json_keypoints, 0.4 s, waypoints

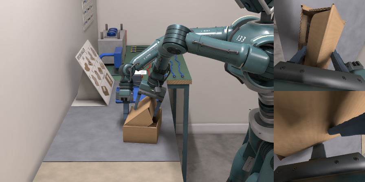R 574 -52 58, -1 38 -93, 3 93 38, 0. L 485 -32 104, 31 -1 -95, 95 -2 31, 77. Base. Camera 327 1456 727, 12 -93 -34, -99 -12 -2
{"right": {"points": [575.9, -97.3, 169.1, 573.9, -61.4, 54.2, 574.5, -42.8, 61.7]}, "left": {"points": [447.7, -30.7, 218.1, 531.3, -32.7, 119.3, 439.1, -30.5, 89.0]}, "base": [0.0, 0.0, 0.000]}

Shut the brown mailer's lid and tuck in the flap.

{"right": {"points": [576.3, -97.3, 168.8, 573.9, -61.2, 53.9, 574.4, -42.7, 61.5]}, "left": {"points": [464.5, -30.8, 219.1, 527.2, -32.7, 105.7, 430.0, -29.5, 94.2]}, "base": [0.1, -0.1, 0.000]}
